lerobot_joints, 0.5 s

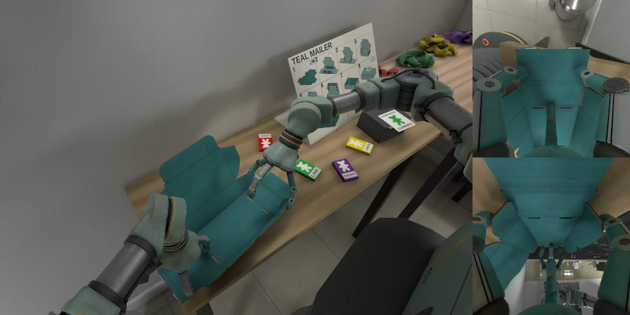R joints 79 48 -90 108 -91 57 65, 470 -86 61, 1 66 -75, -86 39 33, 133, tips 0 -93 138, 72 42 143, -41 23 148. L joints 85 39 -97 106 -126 98 67, 474 182 17, 0 0 -100, 87 49 0, 86, tips 0 51 147, 44 -26 146, -44 -26 146. Torso joints 363. Base. Camera 200 252 675, 49 -46 -74, -71 -70 -4
{"right_j1.pos": 78.5, "right_j2.pos": 47.7, "right_j3.pos": -90.2, "right_j4.pos": 107.6, "right_j5.pos": -90.7, "right_j6.pos": 57.3, "right_j7.pos": 65.3, "right_grip.pos": 93, "right_thumb_x.pos": 0.0, "right_thumb_y.pos": -93.5, "right_thumb_z.pos": 137.5, "right_index_x.pos": 71.7, "right_index_y.pos": 41.5, "right_index_z.pos": 143.4, "right_middle_x.pos": -40.6, "right_middle_y.pos": 23.1, "right_middle_z.pos": 147.5, "left_j1.pos": 85.1, "left_j2.pos": 39.4, "left_j3.pos": -96.6, "left_j4.pos": 106.3, "left_j5.pos": -126.3, "left_j6.pos": 98.2, "left_j7.pos": 66.8, "left_grip.pos": 60, "left_thumb_x.pos": 0.0, "left_thumb_y.pos": 51.1, "left_thumb_z.pos": 146.9, "left_index_x.pos": 44.2, "left_index_y.pos": -25.7, "left_index_z.pos": 146.4, "left_middle_x.pos": -43.8, "left_middle_y.pos": -25.5, "left_middle_z.pos": 146.3, "t1.pos": 363.0, "forward.pos": 0.0, "left.pos": 0.0, "turn_left.pos": 0.0}

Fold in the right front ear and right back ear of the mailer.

{"right_j1.pos": 79.2, "right_j2.pos": 47.2, "right_j3.pos": -90.9, "right_j4.pos": 107.5, "right_j5.pos": -91.8, "right_j6.pos": 57.9, "right_j7.pos": 66.1, "right_grip.pos": 18, "right_thumb_x.pos": 0.0, "right_thumb_y.pos": -36.7, "right_thumb_z.pos": 144.9, "right_index_x.pos": 21.1, "right_index_y.pos": 9.7, "right_index_z.pos": 141.9, "right_middle_x.pos": 1.9, "right_middle_y.pos": -0.9, "right_middle_z.pos": 134.4, "left_j1.pos": 84.4, "left_j2.pos": 39.2, "left_j3.pos": -97.0, "left_j4.pos": 106.4, "left_j5.pos": -127.5, "left_j6.pos": 97.7, "left_j7.pos": 67.6, "left_grip.pos": 61, "left_thumb_x.pos": 0.0, "left_thumb_y.pos": 51.1, "left_thumb_z.pos": 146.9, "left_index_x.pos": 41.7, "left_index_y.pos": -25.4, "left_index_z.pos": 147.1, "left_middle_x.pos": -48.2, "left_middle_y.pos": -25.5, "left_middle_z.pos": 147.3, "t1.pos": 362.7, "forward.pos": 0.0, "left.pos": 0.0, "turn_left.pos": 0.0}
